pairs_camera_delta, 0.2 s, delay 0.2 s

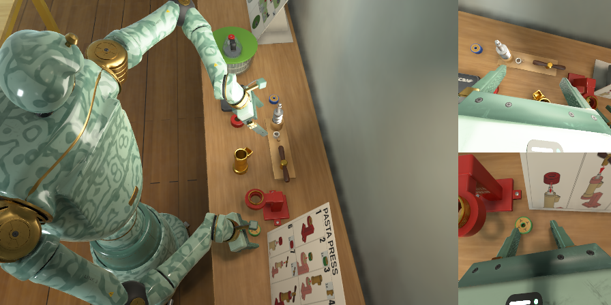R 73 274 1175, 55 29 78, 28 82 -50, 62. L 109 -115 1207, 58 38 72, 7 86 -51, 110. Camera 1198, -1 -52 -85

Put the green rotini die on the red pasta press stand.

R: position x=+16 y=-35 z=+8 rotation rx=-1.8 ry=-5.9 rz=+0.4 | L: position x=+0 y=+0 z=+0
